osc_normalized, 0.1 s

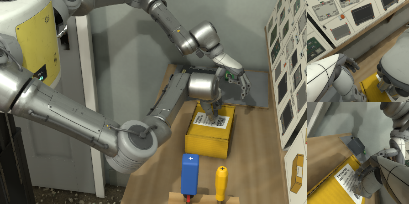R 594 266 92, 24 10 -96, -3 99 10, 19, tips 16 33 134, 26 68 136, 6 68 135, -11 43 72. L 644 355 138, 0 -11 -99, -99 11 -1, 75, tips 11 -5 134, 25 -97 136, 7 -97 136, -11 -43 72. Base. Camera 613 -914 880, -16 83 -53, 98 18 -1

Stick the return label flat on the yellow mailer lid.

[0.003, 0.001, 0.027, 0.000, 0.000, 0.000, 0.62, 0.000, 0.000, 0.000, 0.000, 0.000, 0.000, 0.000, 0.000, 0.000, 0.000, 0.000, 0.000, -0.032, 0.078, 0.046, 0.039, -0.019, -0.016, -0.52, 0.000, 0.000, 0.000, 0.000, 0.000, 0.000, 0.000, 0.000, 0.000, 0.000, 0.000, 0.000, 0.000, 0.000, 0.000]
